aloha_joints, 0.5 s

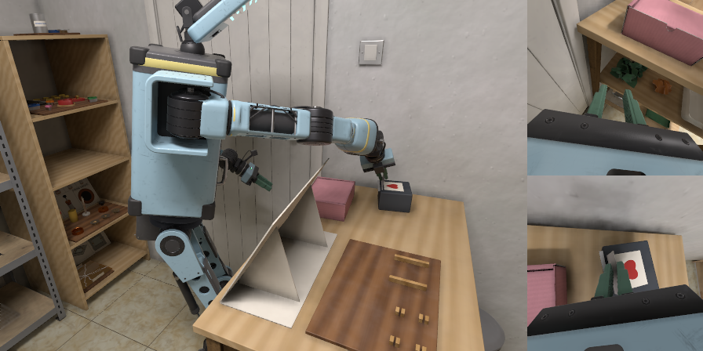R joints 91 -3 -112 36 97 -34 -27, 685 21 912, 49 32 -81, 84 -41 34, 9. L joints -30 26 -12 130 -4 -31 19, 283 225 819, 79 -21 -58, -27 -96 0, 30. Torso joints 505. Base. Camera 67 -1059 1418, 14 91 -39, 99 -16 -3
[-0.519, 0.456, -0.203, 2.270, -0.070, -0.545, 0.328, 0.27, 1.590, -0.058, -1.963, 0.626, 1.691, -0.595, -0.473, 0.08, 0.505, 0.000, 0.000, 0.000]

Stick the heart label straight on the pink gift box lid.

[-0.519, 0.456, -0.203, 2.271, -0.070, -0.545, 0.328, 0.27, 1.612, -0.034, -2.010, 0.726, 1.628, -0.565, -0.349, 0.00, 0.505, 0.000, 0.000, 0.000]
